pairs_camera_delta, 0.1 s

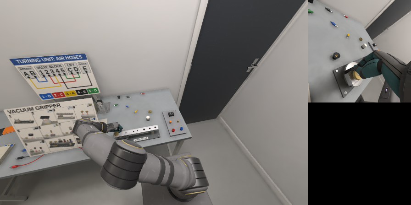R -233 183 635, 0 69 73, 80 -44 41, 0, tips 22 43 99, 16 47 104, 4 52 105. Base. Camera 1518, 0 -69 -72

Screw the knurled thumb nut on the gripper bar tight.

position x=+0 y=+5 z=-4 rotation rx=-0.4 ry=-0.3 rz=-0.5 thumb thumb_x=-6 thumb_y=+11 thumb_z=-6 index index_x=+0 index_y=-14 index_z=-7 middle middle_x=+0 middle_y=-10 middle_z=-5 | base forward=+0 left=+0 turn_left=+0.0
